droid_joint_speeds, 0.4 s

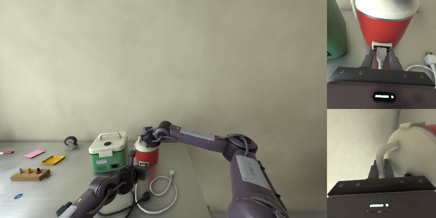R joints 106 74 -99 103 -45 -45 35, 657 -447 172, 83 -39 -39, -35 17 -92, 14. L joints 71 -13 -78 63 -28 -30 -103, 564 -345 52, 52 -70 -49, -80 -59 -1, 40. Torso joints 600. Camera 122 -70 512, 68 -69 -24, -71 -70 0

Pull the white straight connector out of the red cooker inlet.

[0.00, 0.00, 0.00, 0.00, 0.00, 0.00, 0.00, 1.00, -0.01, -0.06, -0.04, -0.13, 0.06, 0.06, -0.04, 0.64, 0.000]
